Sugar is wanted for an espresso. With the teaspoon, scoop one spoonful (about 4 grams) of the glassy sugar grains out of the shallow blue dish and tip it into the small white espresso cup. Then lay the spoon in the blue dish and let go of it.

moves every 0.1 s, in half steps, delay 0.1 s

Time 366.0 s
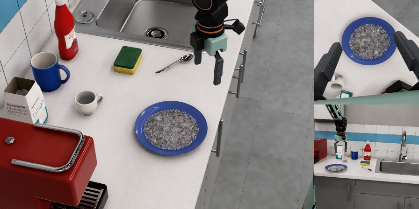C545 R525725498500600500549500413080e580601456

hold
R499502511
R496508526
R491516554501500498500
R486524580503498495500
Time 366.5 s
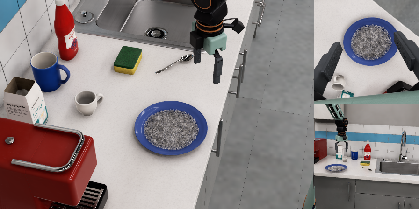C545 R524726501500600500549500413080e579601457

R481532600505498495500
R481538610504498493500
R480542615506498492500
R481544617506498490487
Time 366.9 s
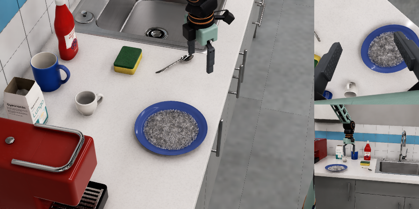C545 R521731518504600502550500413080e573609466

R480546615508496490500
R482550614508496490486
R482554612508496490500
R481558610508498490488
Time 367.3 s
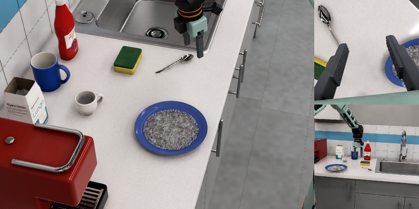C545 R518740538510599506552499414054e565624477

R482560606508498490500
R484560597508498492500
R488554580507498494500
R490544558505498497500
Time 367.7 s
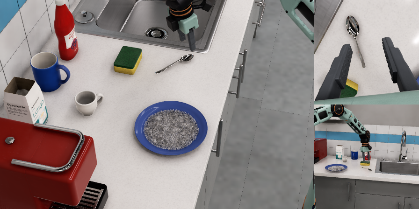C545 R515750556516598510553499415043e559643487

R493528535
hold
R500502506
hold
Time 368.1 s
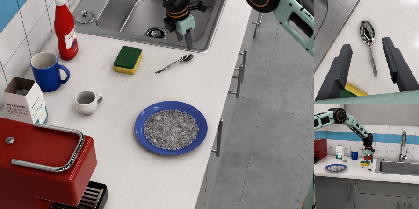C545 R514755562518598511553500415043e556654491

hold
R498502499500500500488
R485504489
R470512481500500500473
R455534470
